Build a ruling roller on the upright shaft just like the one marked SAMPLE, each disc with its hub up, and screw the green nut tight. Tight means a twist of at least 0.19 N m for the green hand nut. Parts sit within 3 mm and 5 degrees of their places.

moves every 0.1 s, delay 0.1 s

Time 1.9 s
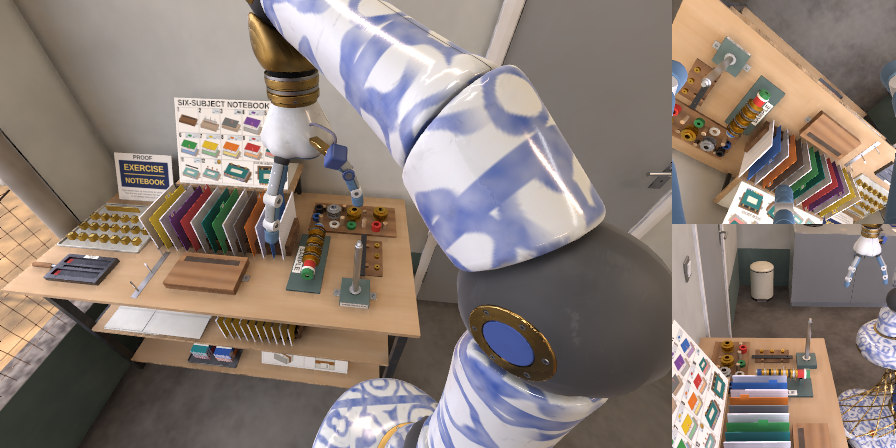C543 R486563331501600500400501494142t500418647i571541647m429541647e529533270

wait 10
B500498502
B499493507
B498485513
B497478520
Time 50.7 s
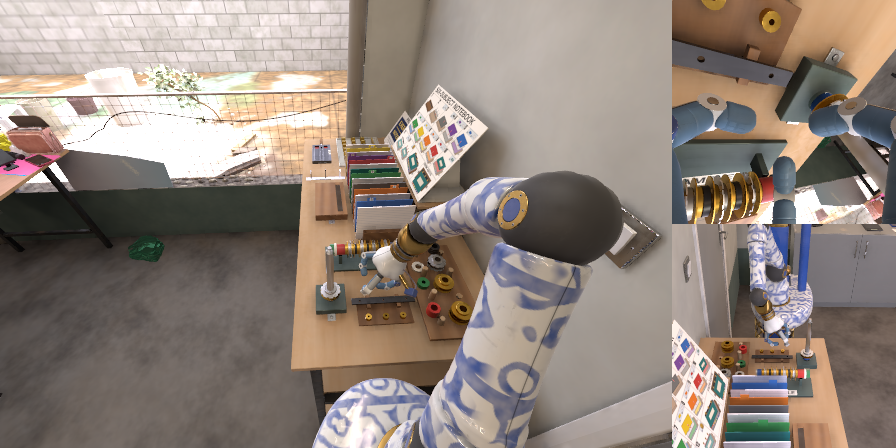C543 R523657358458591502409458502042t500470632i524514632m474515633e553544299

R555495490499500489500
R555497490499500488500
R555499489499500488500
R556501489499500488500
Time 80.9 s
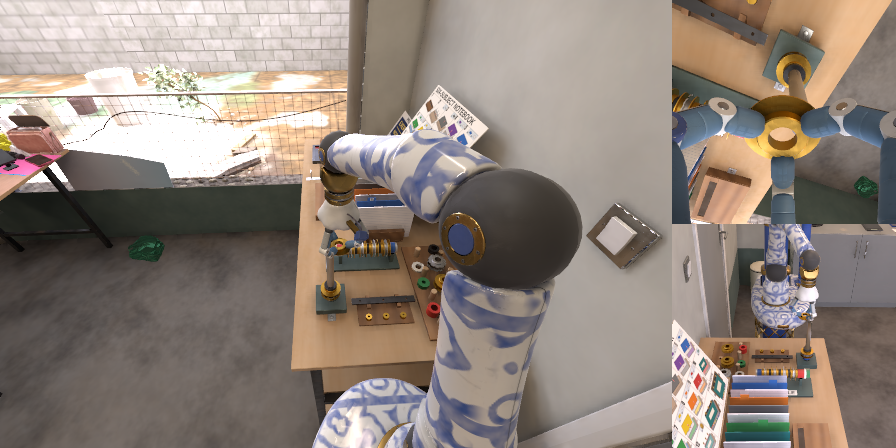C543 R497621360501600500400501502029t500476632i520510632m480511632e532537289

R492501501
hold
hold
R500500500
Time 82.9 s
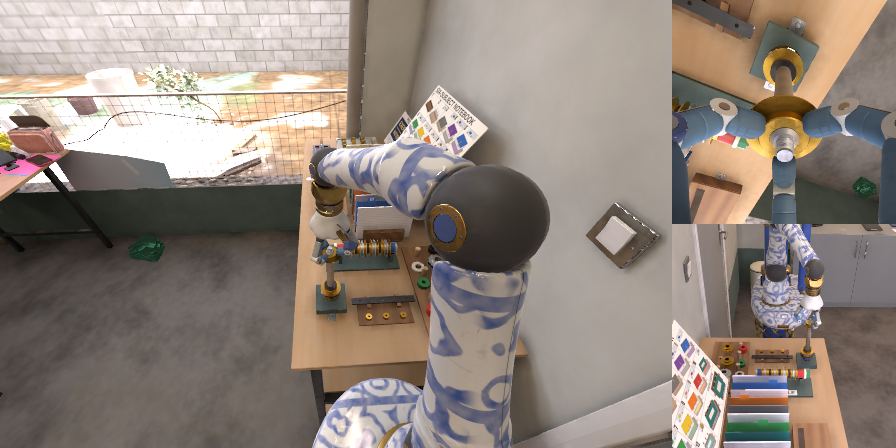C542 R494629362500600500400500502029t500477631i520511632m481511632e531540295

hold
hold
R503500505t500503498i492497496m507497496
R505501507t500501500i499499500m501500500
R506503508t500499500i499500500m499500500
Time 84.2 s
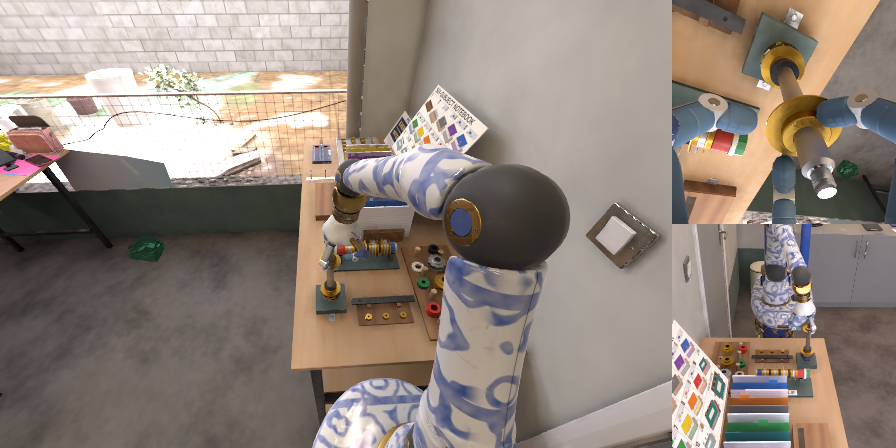C543 R497636363482598500402482501045t500471632i531515634m475514633e536540295

R501519502501501521500i491498496
R501522502501501520500i490499497
R501527503501501517500
R501536503501501511500i490499497
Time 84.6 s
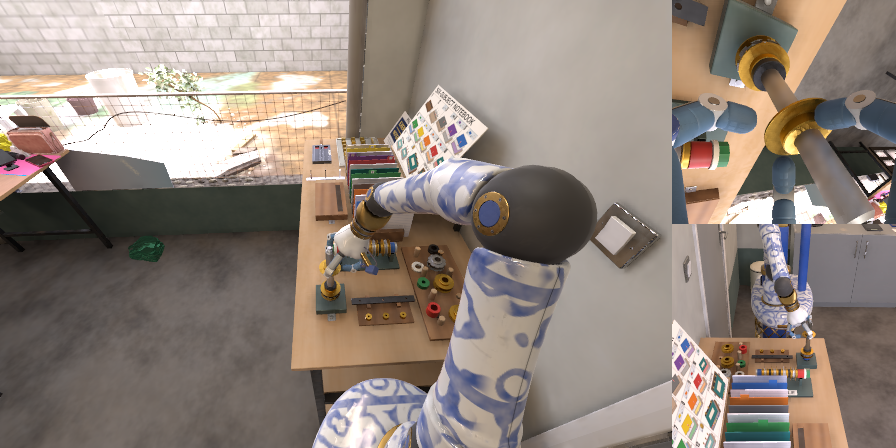C543 R496645363456590500410456502045t500470633i530515632m475515633e544542298

R501541503i489499497
R500537502i488498497
R500526502i488498497
R501514503i487498497
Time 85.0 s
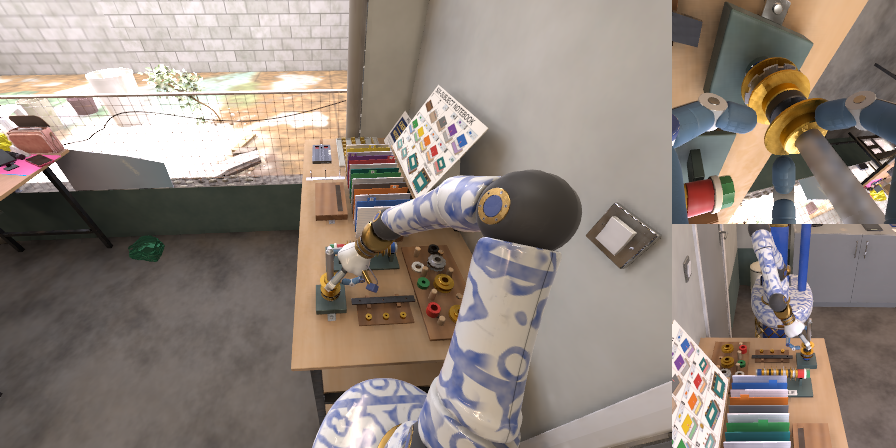C543 R496660363450587501413450501045t500470633i529515632m475515633e551549307

R501506503
Ri487498497
hold
Ri487498496
hold
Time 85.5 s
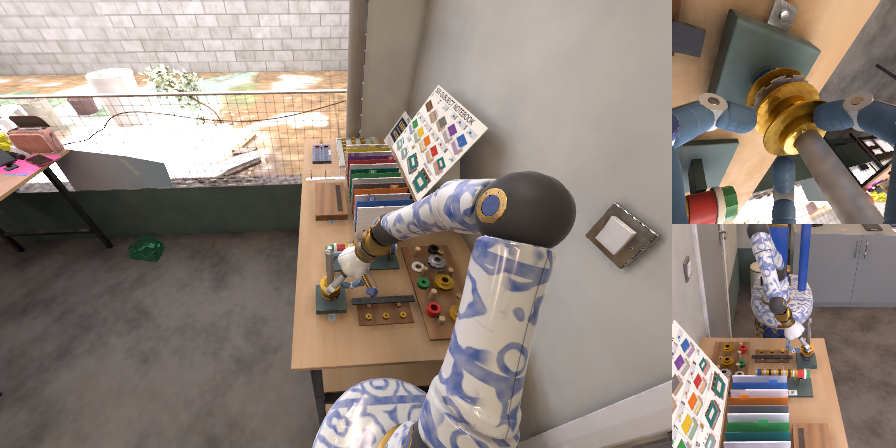C543 R496662362450587501413450501044t500470633i528515633m475515633e552550309

R502499502
R504498498i486498495
R512492497
R524484499
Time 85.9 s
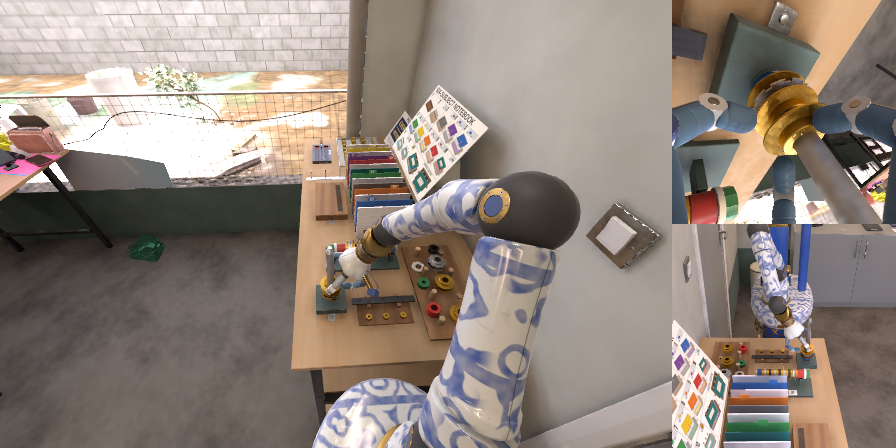C543 R497661361450587501413450501043t500470633i524516633m475515633e553550308

R535478503500500499500i491497495
R542477507499500497500i506500502
R545481512499500494500i510501504
R547487517499500492500i510502503
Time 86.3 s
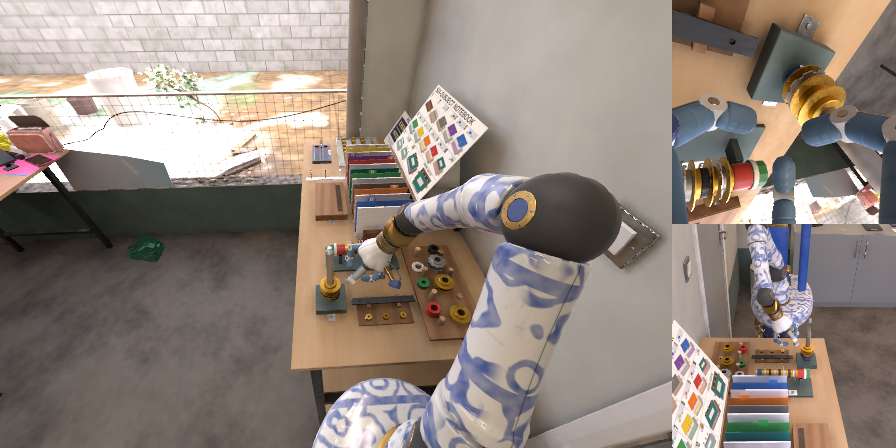C543 R512653363453588501412453502038t500470633i518513630m475515633e555546301

R547493520499500490500
R548497522500500490500
R548500522500500490500
R548503522500500489500
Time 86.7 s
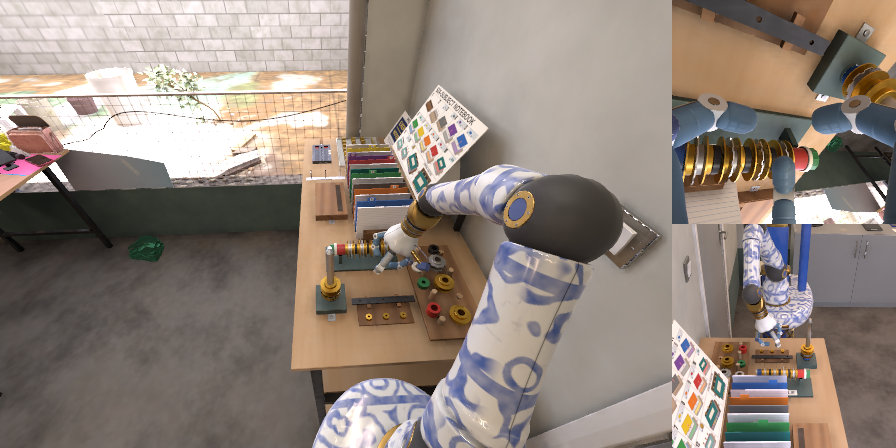C543 R532650371464593501407464502043t500471633i526515632m475515633e557547302

R548505522500500489500
R548506522499500489500
R548508522499500489500
R547509522500500489500
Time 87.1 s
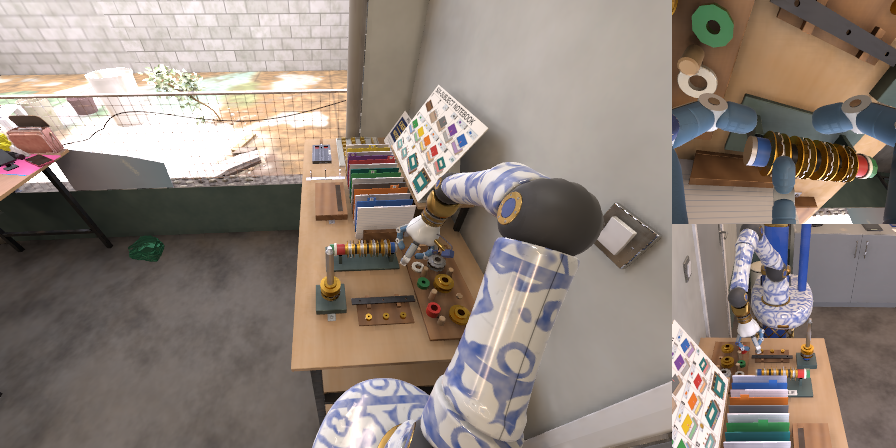C543 R552652381478598500402478502043t500471633i526515632m475515633e560552308

R547509522501501489500
R547509521500501489500
R544516520500500490500
R538526517500500491500
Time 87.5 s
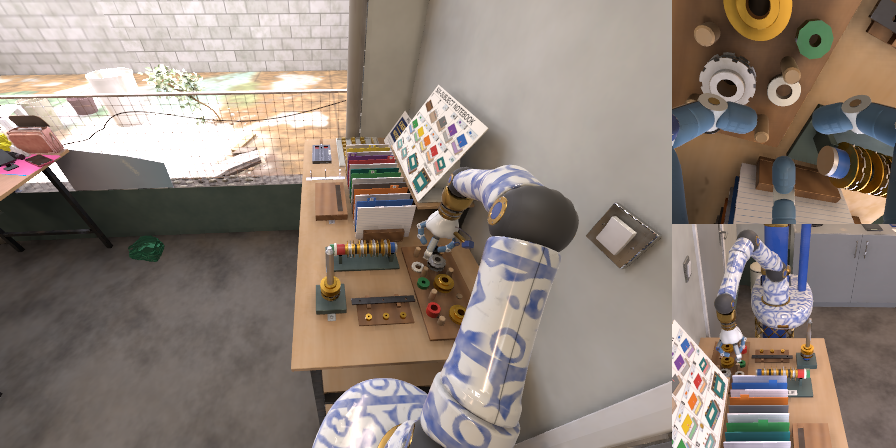C543 R572656390492600500400492503043t500471633i526515632m475515633e563559315

R527531513501500493500
R513529507
R504520502
R501509500
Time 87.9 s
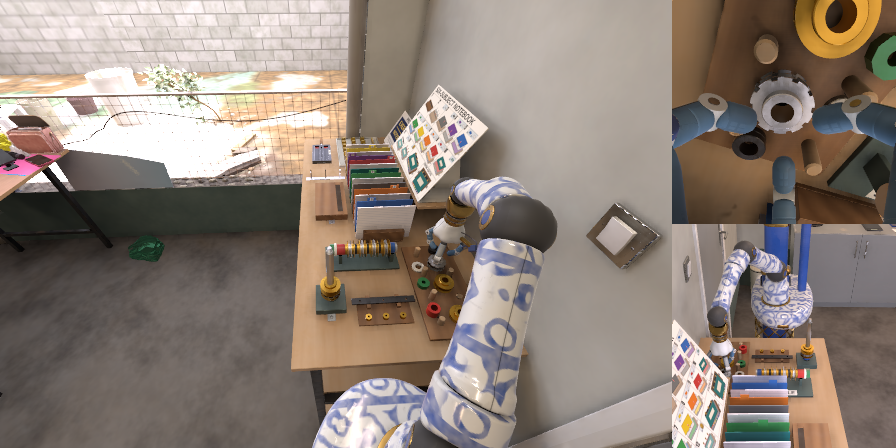C543 R581667394499600500400499503043t500471633i526515632m475515633e566569322

hold
hold
R500507500
R500514500
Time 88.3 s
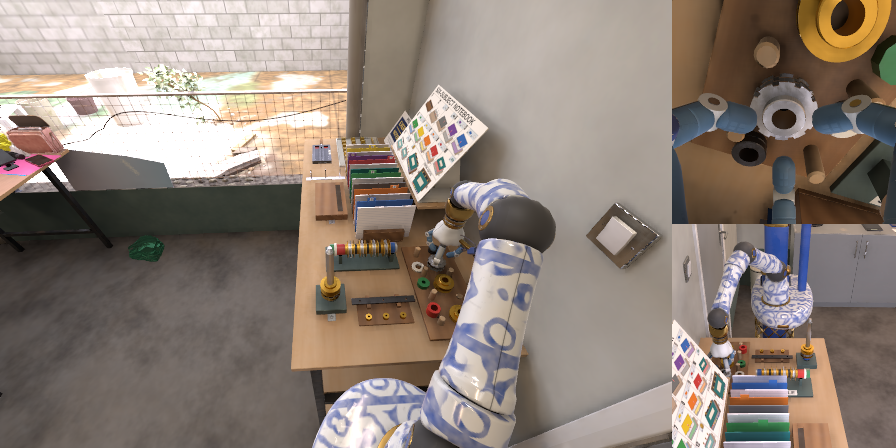C543 R582669394499600500400499503043t500471633i526515632m475515633e566569323

R500516500
R500513500
R500508500
R500503500
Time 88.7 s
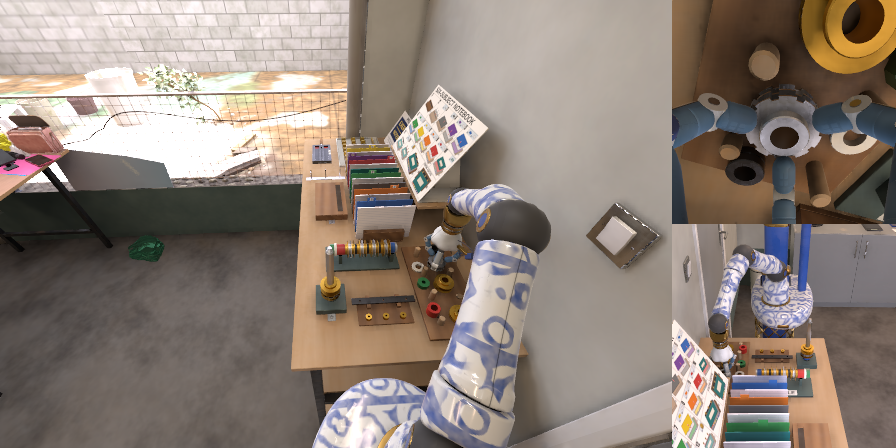C543 R582675394499600500400499503043t500471632i526515632m475515632e566572324

Rt500499500
hold
Rt500504501i498499501m502499501
Rt500506501i494496501m507496501
Ri491495500m509495500
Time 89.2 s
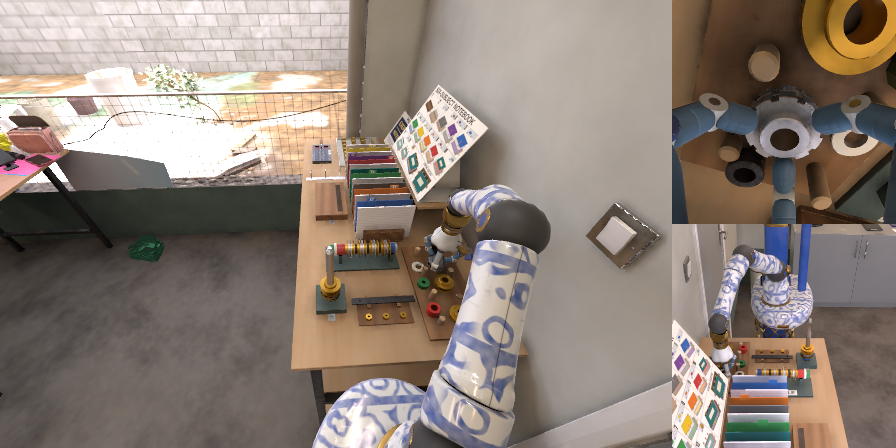C543 R582675394500600500400500503040t500472632i525515632m475514633e566572324

Rt500504500i496497500m505497500
Rt500498500i499500500m501500500
Rt500501498i495498497m505497497
Rt500505496i490495494m510495494
Rt500508495i487493492m513493491
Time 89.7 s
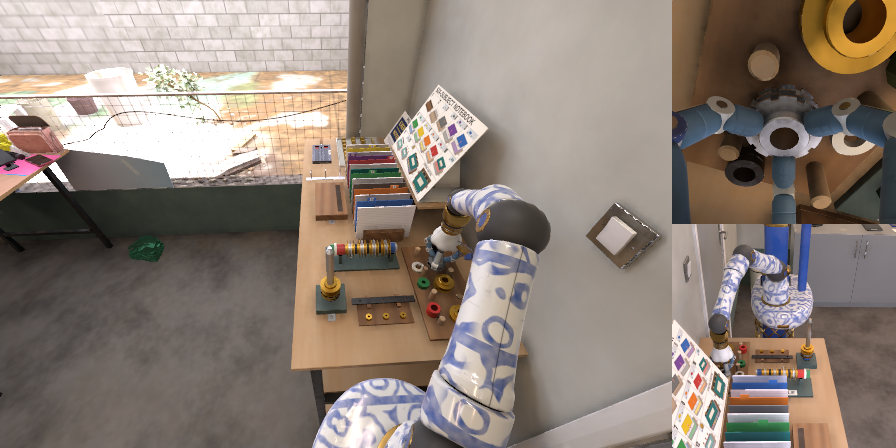C543 R582675394500600500400500503032t500475632i521512632m479512633e566572324

Rm513494493
Rt500507497i489494494
Rm512494494
hold
hold
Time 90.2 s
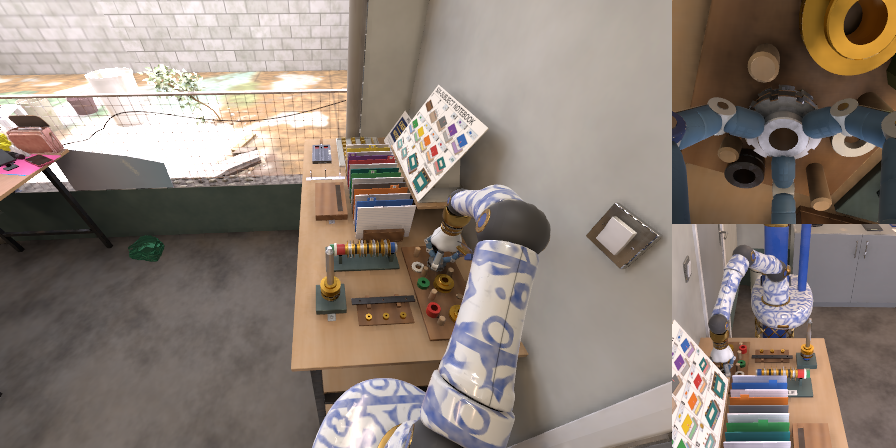C543 R582675394500600500400500503030t500476631i520511631m481511632e566572324

hold
R500499500
R500492500
R500483500
R498468500
R495456498
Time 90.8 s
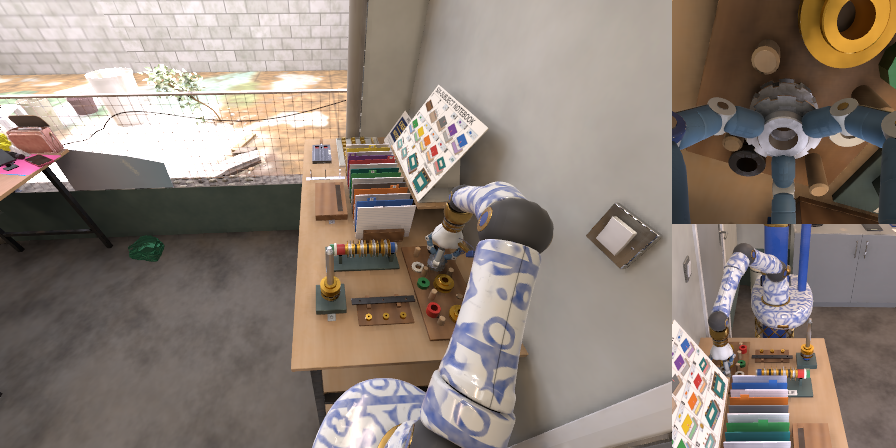C543 R582670394500600500400500503029t500476631i520511632m481511632e566571323

R490449496
R483449493
R474453491499500500500
R466458488
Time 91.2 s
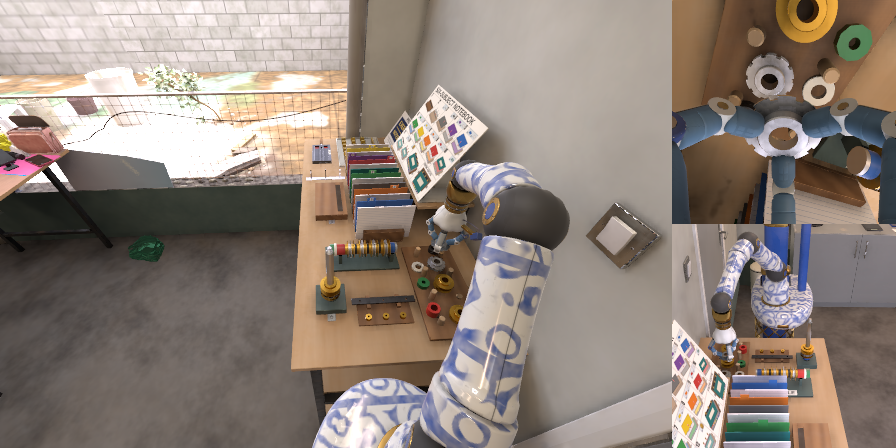C543 R577650392500600501400500503029t500476631i520511632m481511632e562561317

R460465486
R456471483
R452476483
R450479482
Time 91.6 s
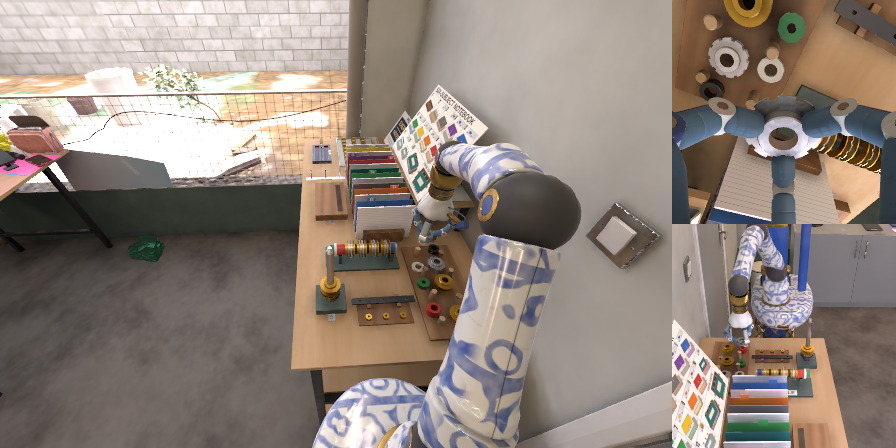C543 R560636386500600501400500503029t500476631i520511632m481510632e553550309

R450480482
R451480482499499500500
R451480482
R450481482i489493493
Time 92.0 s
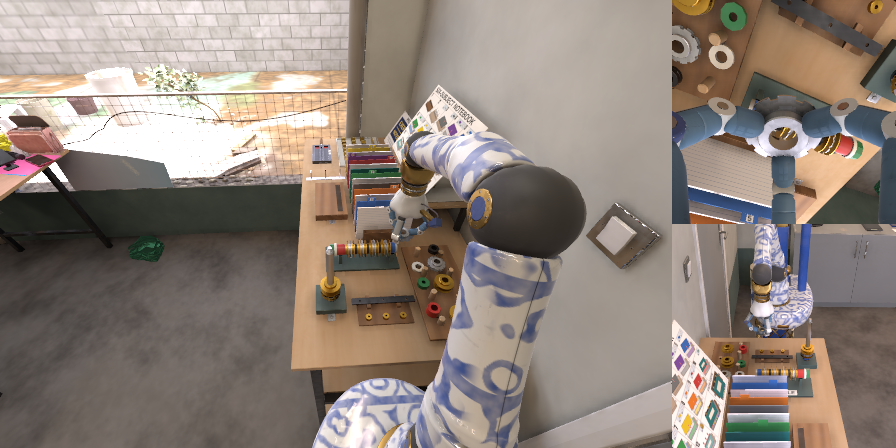C543 R540628378501600501400501502029t500476631i520511632m481510632e545543300

R450483481
R449486481499500501500
R449490481
R449494481
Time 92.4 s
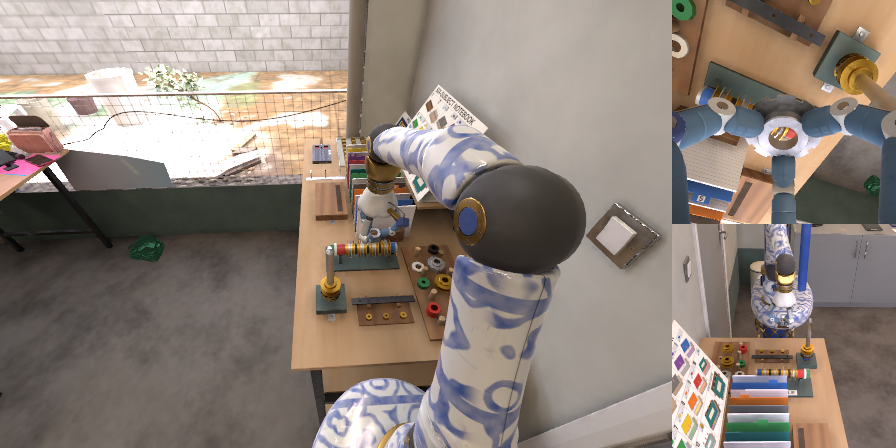C543 R519621370500600501400500502029t500476632i520510632m481510632e538539294

R450498482
R453501483
R462504486m510493493
R474504490
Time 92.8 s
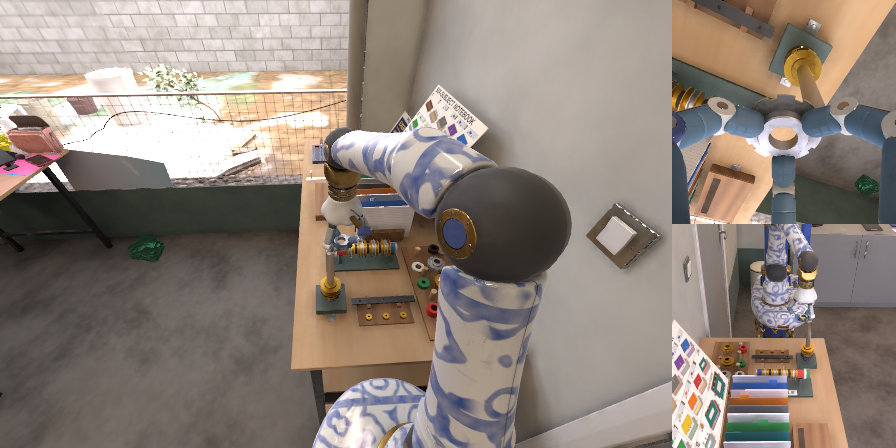C543 R499621363500600500400500502029t500476632i520510632m481510632e532538291

R487502495
hold
hold
hold
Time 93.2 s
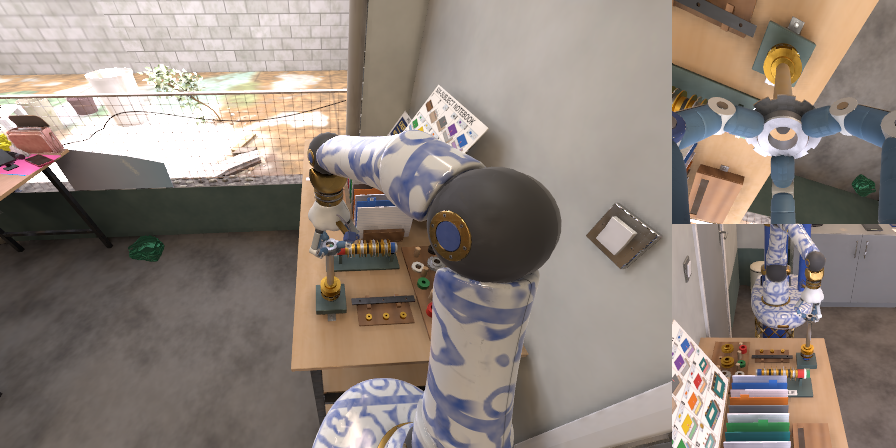C543 R494622361500600500400500502029t500476632i520510632m481510632e530538291

R500501501
R499503501
R499505501
R500505500
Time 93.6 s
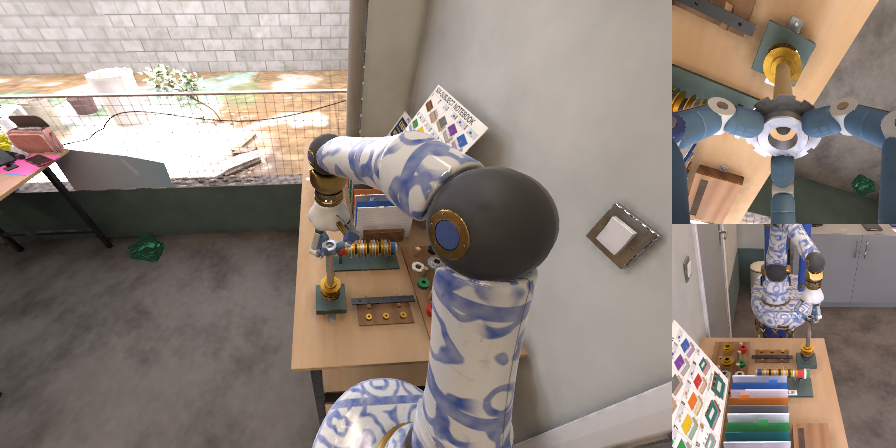C543 R493623361500600500400500502029t500476632i520510632m481510632e530538291

R501505500
R501506500
R500506500
R500506500
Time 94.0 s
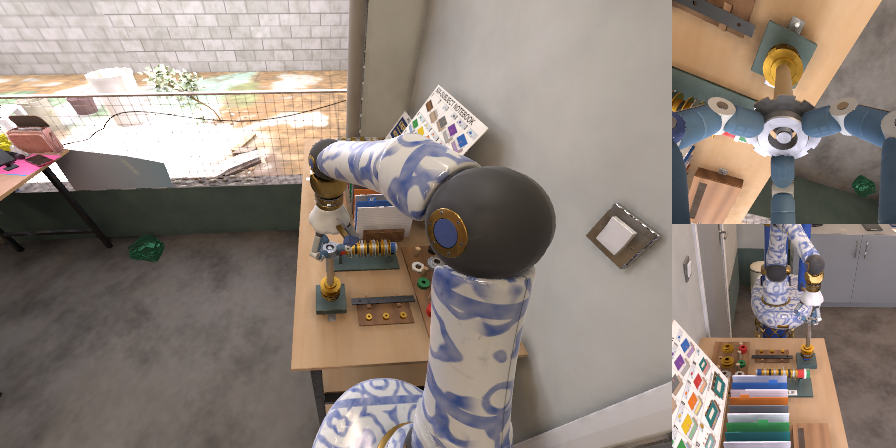C543 R494625361500600500400500502029t500476632i520510632m481510632e530539292

R500505500
R500505500
R500506500
R501505501
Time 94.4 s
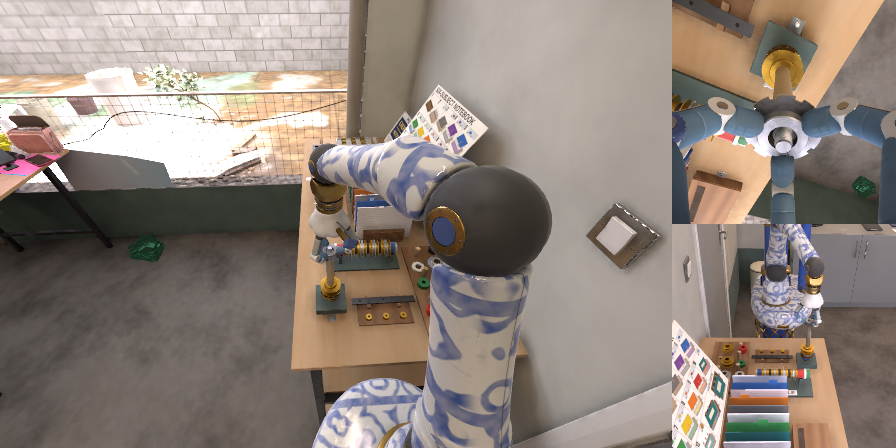C543 R493628361500600500400500502029t500476632i520510631m481510631e530539293

R502504502
R503504503
R503503504
Ri488493493m510494495
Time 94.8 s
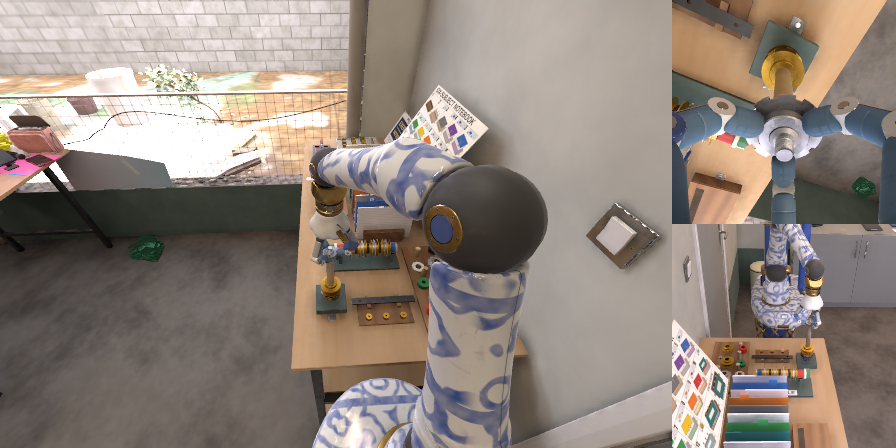C543 R494630362500600500400500502030t500476632i521511632m481510631e530539294

hold
hold
R504500505t500504498i492496496m505496497
R505501507t500501500i499499500m500499500
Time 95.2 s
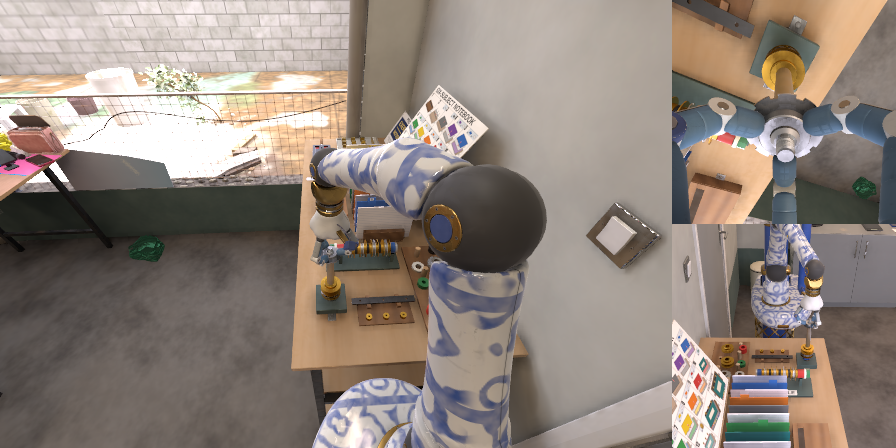C543 R494630362500600500400500502030t500476631i522511632m482511632e530540294

R507503507t500499500i499500500m499500500
R507505506t500497501i499499500m498501500
R507506504t500496500i497498498m497502500
R507507502500500501500t500496500i496498498m497502500
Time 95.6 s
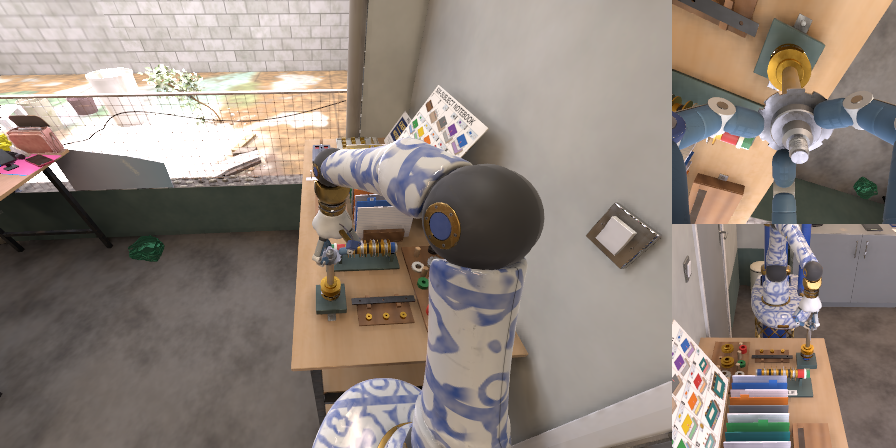C543 R495631363500600500400500502037t500475632i529515634m481511632e531540295

R507508501500500506500t500496500i496499497m494503500
R506510501500500511500t500497501i495500497m495503501
R505513501501500516500t500498501i494500497m496502501
R502515501501500518500i493500498
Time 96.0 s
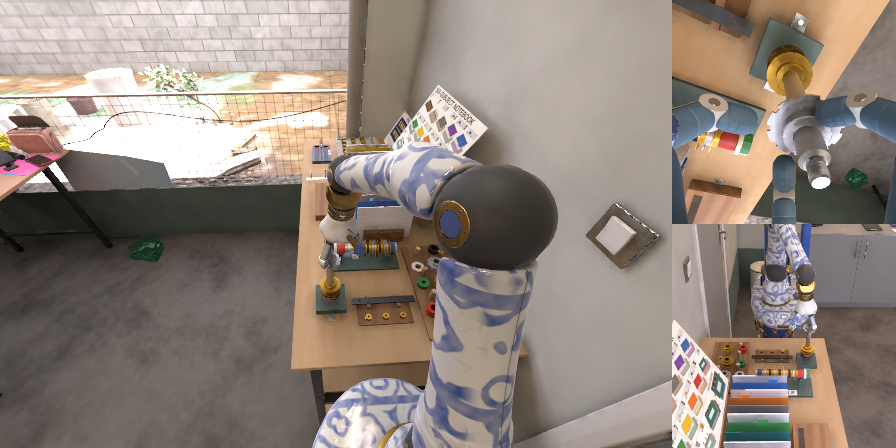C543 R497635363489599500401489502045t500471632i531515633m476514632e533540295

R501516502501500519500i492500497
R501518502501501520500i492500498
R501520502501501520500
R501523503501501519500i492499498
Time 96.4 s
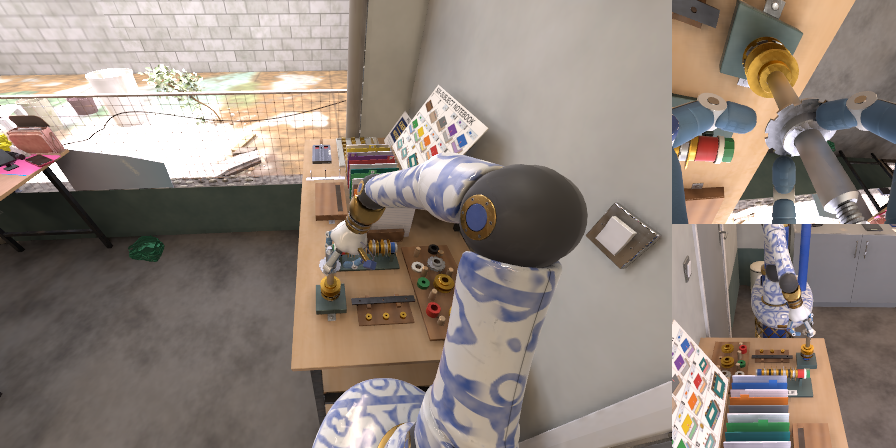C543 R497642363463593500407463502045t500470632i529516632m475515633e540541296

R501531503501500512500i491499498
R501538503501500506500
R500534502i490498497
R501525502i490498497
